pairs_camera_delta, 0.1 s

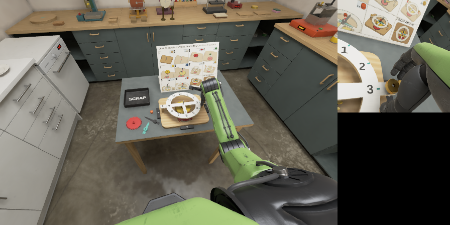R 210 -74 796, 0 61 79, 40 -72 56, 54, tips 15 12 125, 21 81 125, 4 81 125, -12 82 121. Base. Camera 669, 0 -61 -79

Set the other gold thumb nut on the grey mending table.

position x=-2 y=-5 z=+0 rotation rx=+0.1 ry=+0.0 rz=-0.1 grip=-8 thumb thumb_x=+0 thumb_y=+4 thumb_z=+0 index index_x=+0 index_y=-5 index_z=+0 middle middle_x=+0 middle_y=-5 middle_z=+0 ring ring_x=+0 ring_y=-5 ring_z=+0 | base forward=+0 left=+0 turn_left=+0.0
